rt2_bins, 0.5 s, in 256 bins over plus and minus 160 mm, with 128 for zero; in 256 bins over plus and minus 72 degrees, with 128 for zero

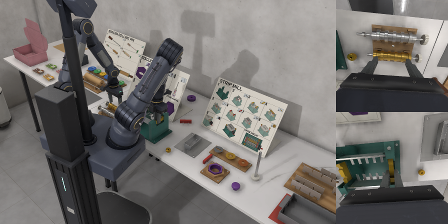R 319 -183 113, 0 0 -100, -21 -98 0, 11. L 398 169 65, 0 0 -100, 21 98 0, 79. Base. Camera -879 -945 1148, 71 41 -57, 50 -87 0

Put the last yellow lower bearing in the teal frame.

0 127 128 119 128 128 128 255 128 128 128 128 128 128 73 128 128 128
